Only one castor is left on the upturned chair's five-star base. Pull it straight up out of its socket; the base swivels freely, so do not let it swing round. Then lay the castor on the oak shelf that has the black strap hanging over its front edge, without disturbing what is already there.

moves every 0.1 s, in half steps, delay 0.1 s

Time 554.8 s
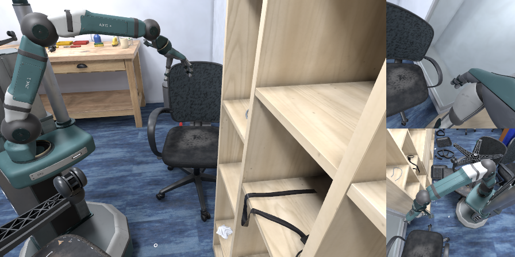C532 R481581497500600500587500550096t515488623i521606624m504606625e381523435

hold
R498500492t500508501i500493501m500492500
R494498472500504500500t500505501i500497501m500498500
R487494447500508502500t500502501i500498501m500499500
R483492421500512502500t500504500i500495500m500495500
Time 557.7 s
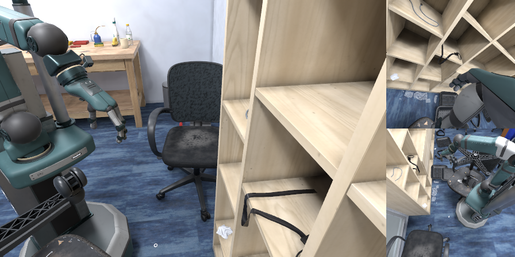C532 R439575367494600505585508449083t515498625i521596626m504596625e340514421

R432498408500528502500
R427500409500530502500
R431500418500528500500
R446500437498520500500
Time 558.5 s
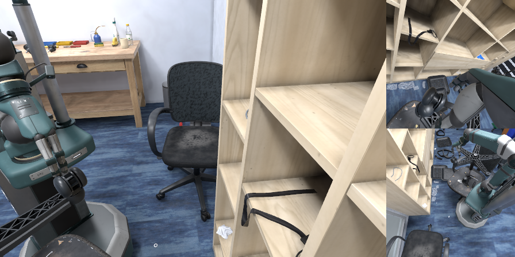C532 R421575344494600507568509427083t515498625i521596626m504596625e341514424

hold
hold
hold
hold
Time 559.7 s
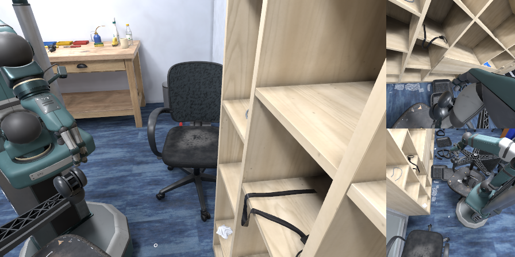C532 R426580358493600505578508439083t515498625i521596626m504596625e336515425

R510550527
R500546504
R495530484500506500500
R496512472500508500500
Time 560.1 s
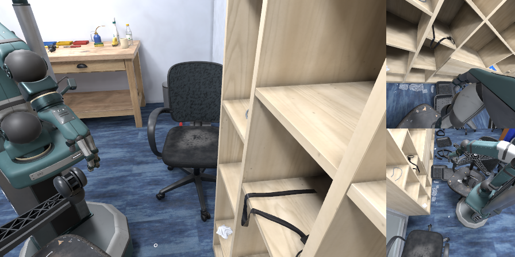C532 R427589360493600505579508440083t515498625i521596626m504596625e337515424

R496500466500510500500
R496498464500508500500
R494500466500508500500
R488500467500508500500
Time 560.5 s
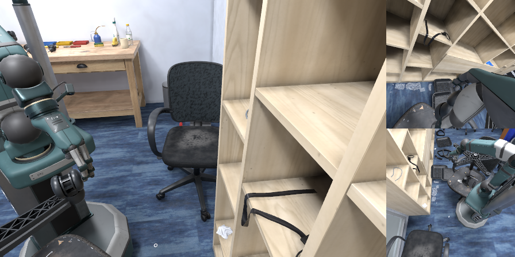C532 R426589353493600506575509435083t515498625i521596626m504596625e340514422

R484500469500510500500
R480500473500510500500
R477500477500508500500
R475500480498508500500
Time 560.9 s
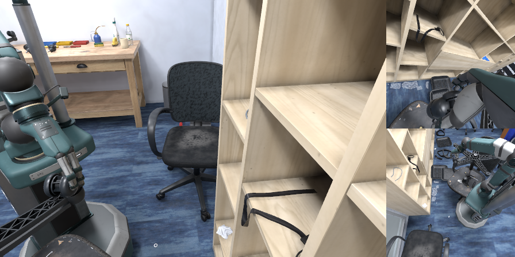C532 R423590348494600506571509430083t515498625i521596626m504596625e341514422

R473500484498508500500
R473500488500508500500
R478500493
R484500493
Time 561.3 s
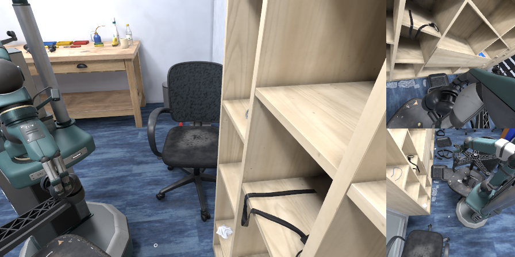C532 R418590345495600506567508426083t515498625i521596626m504596625e340514424

R492498496500502500500
hold
hold
hold
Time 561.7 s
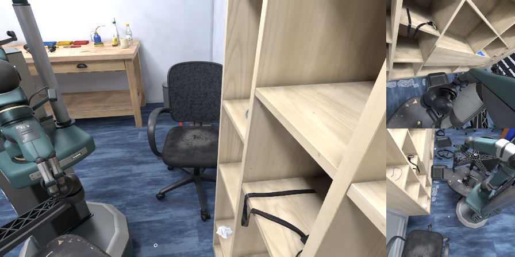C532 R417589345495600506566508425083t515498625i521596626m504596625e340515425

R502510498500494504500
R506520496500488508500
R508530495497482510500
R508534495497480512500
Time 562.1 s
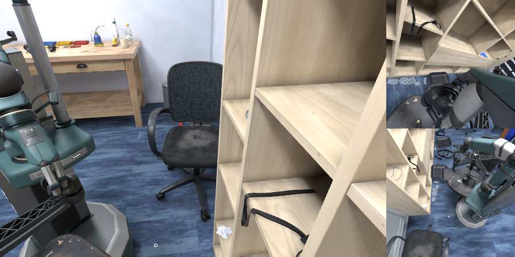C532 R417592344490599506570511429083t515498625i521596626m504596625e342514423

R504538498500486508500
R500536498500494504500
R498528500
R498518502
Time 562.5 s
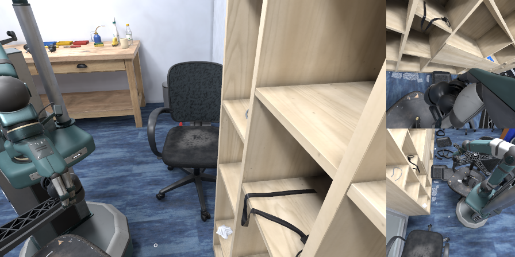C532 R418600343485599503575514436083t515498625i521596626m504596625e346514419

hold
R498502500
hold
hold
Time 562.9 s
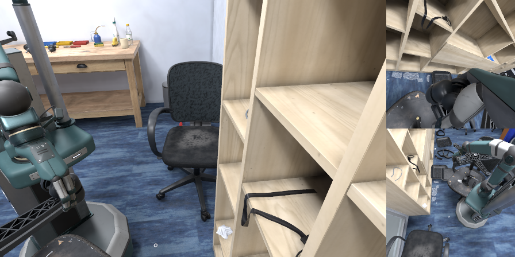C532 R417601344485599503575514435084t515498625i521596626m504596625e346514419

hold
Rt500507500i500493500m500493500
Rt500511500i500489500m500488500
Rt500511500i500489500m500488500
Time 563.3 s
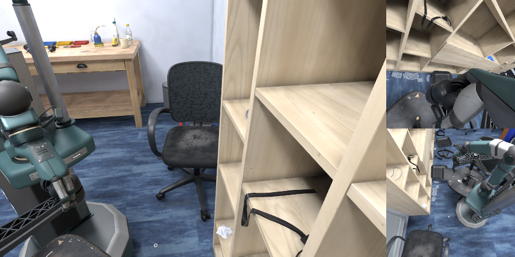C532 R417601344485599503575514435072t515503625i521590626m504590625e346514419

Rt500511500i500489500m500488500
Rt500510500i500503500m500488500
Rt500497500m500488500
Rt500503500i500494500m500499500
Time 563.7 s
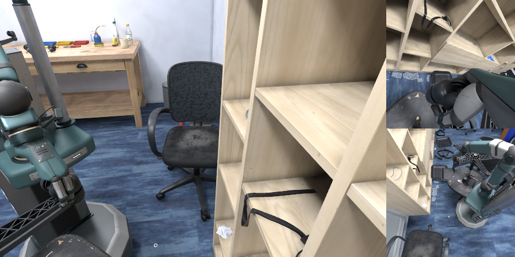C532 R417601344485599503575514435053t515513625i521587626m504575626e346514419

Rt501516498i500479498m500499499
Rt502532493i499473495m500496497
Rt502531492i499478495m500493497
Rt502530491i499473494m500488497
